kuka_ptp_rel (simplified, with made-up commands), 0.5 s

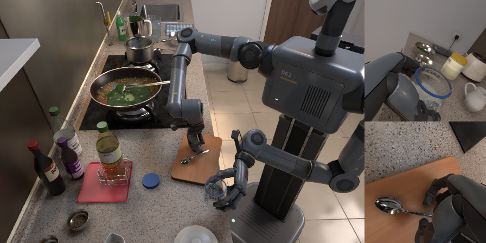R joints 19 89 -42 121 -94 76 -24, 355 -248 29, 16 56 -81, -49 -67 -56, 13, tips 18 26 108, 26 67 108, 6 44 75, -13 40 67. L joints 11 5 -56 105 -52 -81 140, 529 -38 139, 78 -43 -46, -48 -87 0, 61, tips 15 -6 123, 27 -82 125, 6 -85 125, -14 -43 56. Torso joints 737. Camera 921 205 835, -54 -52 -66, -69 73 -1

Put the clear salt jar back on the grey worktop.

R: PTP_REL {A1 0.72, A2 2.45, A3 1.76, A4 1.90, A5 2.72, A6 1.11, A7 0.43}
R: GRIP(19.2)
R: SET_index({index_x 0.3, index_y -1.2, index_z 1.6})
L: PTP_REL {A1 -0.29, A2 0.34, A3 0.07, A4 0.52, A5 -0.01, A6 0.08, A7 0.00}
L: GRIP(46.5)
